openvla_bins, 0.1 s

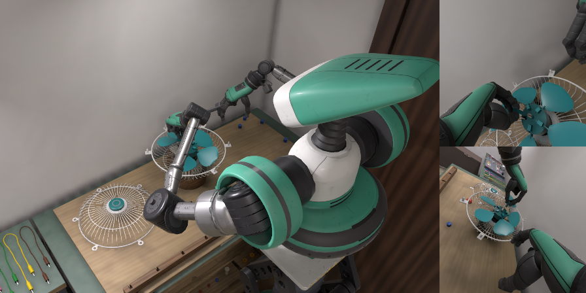R 56 -117 1524, -5 75 66, -98 8 -16, 78, tips 15 0 124, 23 93 125, 6 93 125, -10 40 65, -22 39 59. L -134 -35 1432, -10 69 72, 56 63 -53, 0, tips 15 -40 124, 24 -55 125, 6 -53 124, -10 -43 56, -22 -42 51. Base. Camera 1159, 4 -74 -67

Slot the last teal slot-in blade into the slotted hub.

128 128 128 128 128 128 208 128 128 128 128 128 128 128 128 128 128 128 128 128 128 128 128 129 128 132 124 130 0 128 128 128 128 128 128 128 128 128 128 128 128 128 128 128 128 128 128
